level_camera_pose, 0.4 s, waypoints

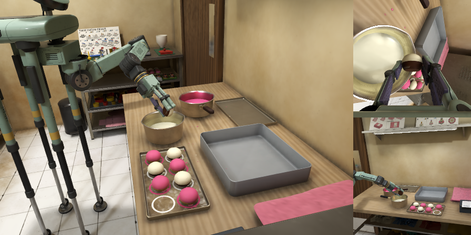R -65 422 967, 58 68 -45, 52 -74 -44, 47. Base. Camera 556, -2 43 90, 100 5 0
R484606492558568455552426456047 B500500500

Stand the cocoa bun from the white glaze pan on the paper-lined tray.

R484606487569557455498439421046 B500501500
